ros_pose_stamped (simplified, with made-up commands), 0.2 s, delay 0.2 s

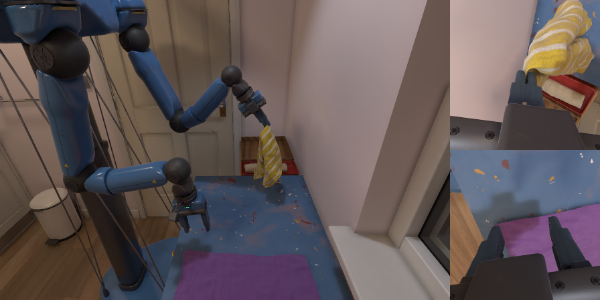R 346 -236 916, 14 0 -99, 99 -1 14, 60. L 590 77 1144, 58 0 -82, -82 0 -58, 2. Base. Camera 497 -779 1504, -7 87 -48, 100 6 -5
right_pose: {position: {x: 0.3460, y: -0.2361, z: 0.9160}, orientation: {x: 0.707, y: 0.703, z: 0.051, w: 0.051}}
right_gripper: {position: 0.0605}
left_pose: {position: {x: 0.5903, y: 0.0773, z: 1.1443}, orientation: {x: -0.674, y: 0.674, z: -0.213, w: 0.215}}
left_gripper: {position: 0.0019}
base: {forward: 0.0000, left: 0.0000, turn_left: 0.000}

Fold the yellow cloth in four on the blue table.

left_pose: {position: {x: 0.5755, y: 0.0672, z: 1.1439}, orientation: {x: -0.650, y: 0.697, z: -0.221, w: 0.209}}
left_gripper: {position: 0.0029}
base: {forward: 0.0000, left: -0.0001, turn_left: 0.000}
